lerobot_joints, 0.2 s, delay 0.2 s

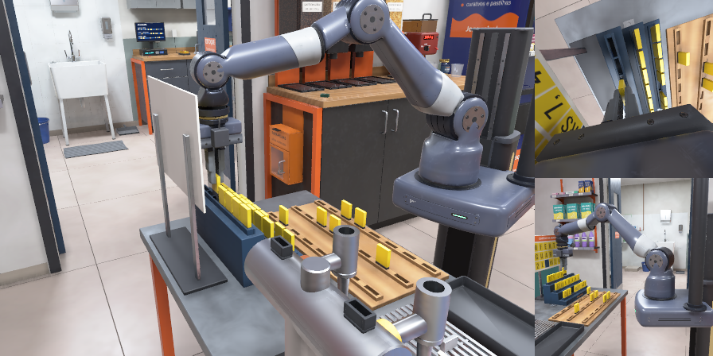R joints 26 57 44 0 80 -101, 613 -268 969, 0 0 -100, -97 26 0, 7. Torso joints 501. Base. Camera 1112 414 1281, -65 -68 -35, -72 69 -1
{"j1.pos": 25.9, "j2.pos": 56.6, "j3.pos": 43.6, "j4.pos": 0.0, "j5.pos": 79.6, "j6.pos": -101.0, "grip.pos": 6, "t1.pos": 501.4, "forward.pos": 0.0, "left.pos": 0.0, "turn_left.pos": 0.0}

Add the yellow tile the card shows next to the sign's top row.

{"j1.pos": 26.0, "j2.pos": 57.0, "j3.pos": 44.2, "j4.pos": 0.0, "j5.pos": 78.6, "j6.pos": -101.1, "grip.pos": 0, "t1.pos": 501.3, "forward.pos": 0.1, "left.pos": -0.1, "turn_left.pos": 0.0}
